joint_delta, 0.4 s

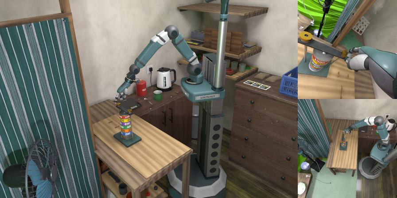R joints -8 25 110 13 0, 605 88 284, -9 -1 -100, 99 13 -9, 0, tips 33 78 95, 32 117 118, 5 40 64. Torso joints 792. Base. Camera 658 1692 1116, -13 -88 -46, -98 17 -5

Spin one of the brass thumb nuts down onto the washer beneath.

R495468554476502500t500500500i495497501m500500501 B500500500
